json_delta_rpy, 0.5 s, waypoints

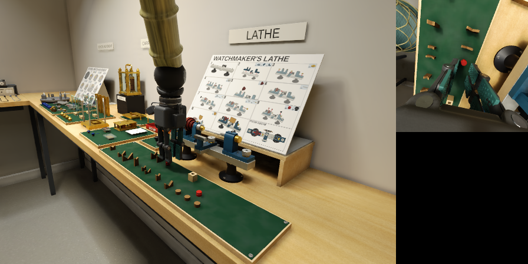R 734 -43 43, 0 0 -100, 100 -8 0, 25. Base. Camera 312 -523 305, 72 63 -29, 67 -74 3

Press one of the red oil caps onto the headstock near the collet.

{"arm": {"position": {"x": -0.7, "y": 0.4, "z": -15.9}}}
